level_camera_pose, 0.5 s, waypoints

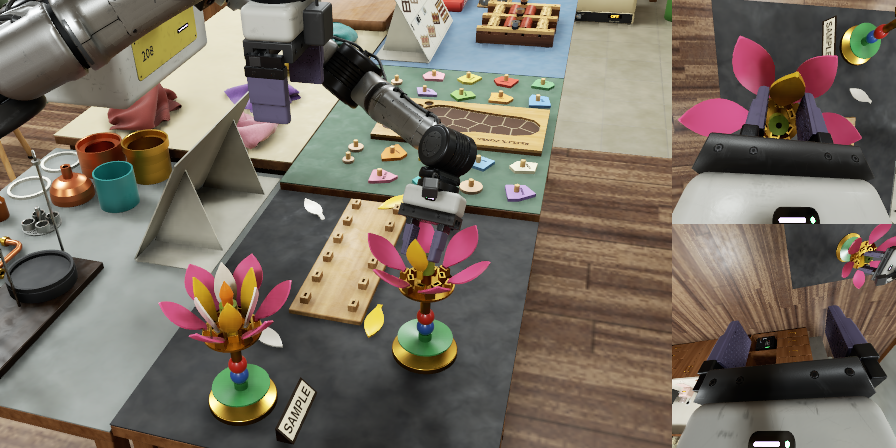R -65 325 753, 0 100 0, 31 0 95, 94. L 106 732 1011, -29 77 -57, -89 0 46, 36. Base. Camera 975, -3 55 83, 100 5 0
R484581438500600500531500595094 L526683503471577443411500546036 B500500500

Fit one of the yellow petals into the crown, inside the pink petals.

L527685503471577443411501545030
